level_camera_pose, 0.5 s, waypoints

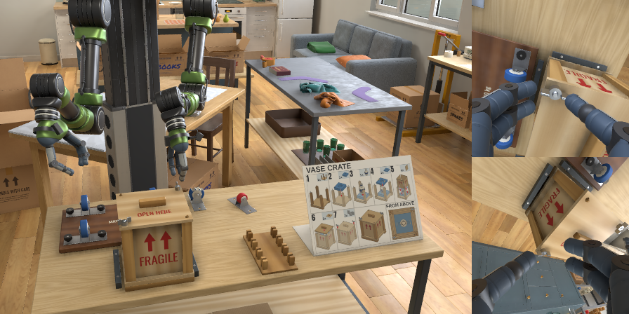R -444 587 1265, 49 87 -3, 51 -26 82, 30, tips 0 -24 145, 12 23 146, -12 23 147. L -169 678 1414, 0 100 0, 43 0 -90, 30, tips 0 24 145, 12 -23 147, -12 -23 146. Base. Camera 952, 1 40 92, 100 -2 0
R389647566549587497551474582030t500500500i500500500m500500500 L458670603500600500543500410030t500500500i500500500m500500500 B500500500

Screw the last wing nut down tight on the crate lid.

Rt500499500 L459651621500600500543500409030t500499500i500499500m500501500
